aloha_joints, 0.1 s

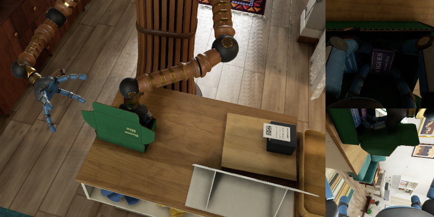R joints 70 45 -74 86 113 -65 -29, 749 -263 1025, 37 90 -24, 72 -11 69, 195, tips 0 -137 159, 138 0 162, 0 137 162, -138 0 161. L joints 20 72 -94 80 72 -83 9, 728 5 893, 0 1 -100, -60 80 0, 67, tips 0 44 178, 37 1 175, 2 -42 178, -49 0 179. Torso joints 401. Base. Camera 1537 283 2119, -61 -11 -78, -19 98 1
[0.346, 1.258, -1.637, 1.394, 1.264, -1.456, 0.154, 0.34, 0.000, 0.044, 0.178, 0.037, 0.001, 0.175, 0.002, -0.042, 0.178, -0.049, 0.000, 0.179, 1.224, 0.779, -1.298, 1.508, 1.978, -1.136, -0.507, 1.00, 0.000, -0.137, 0.159, 0.138, 0.000, 0.162, 0.000, 0.137, 0.162, -0.138, 0.000, 0.161, 0.401, 0.000, 0.000, 0.000]

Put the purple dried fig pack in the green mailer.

[0.346, 1.254, -1.637, 1.389, 1.264, -1.453, 0.149, 0.36, 0.000, 0.046, 0.178, 0.040, 0.001, 0.176, 0.001, -0.045, 0.178, -0.051, 0.000, 0.178, 1.223, 0.779, -1.298, 1.508, 1.978, -1.136, -0.508, 1.00, 0.000, -0.137, 0.159, 0.138, 0.000, 0.162, 0.000, 0.138, 0.161, -0.138, 0.000, 0.162, 0.401, 0.000, 0.000, 0.000]
